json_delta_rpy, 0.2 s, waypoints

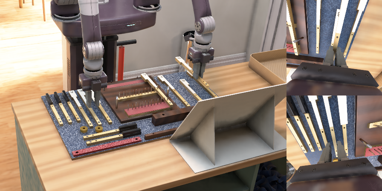R 458 -211 926, 0 0 -100, 0 100 0, 22. L 463 244 969, 0 1 -100, 0 100 1, 11. Base. Camera 1899 -732 1919, -76 39 -53, 42 91 6

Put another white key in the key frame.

{"right": {"position": {"x": 0.6, "y": -0.2, "z": -0.3}, "rotation": {"roll": 0.0, "pitch": 0.0, "yaw": 0.1}}, "left": {"position": {"x": 1.8, "y": -51.1, "z": 5.1}, "rotation": {"roll": -0.3, "pitch": -0.1, "yaw": 0.2}, "grip": 0.00}, "base": {"forward": 0.6, "left": 0.2, "turn_left": 0.0}}
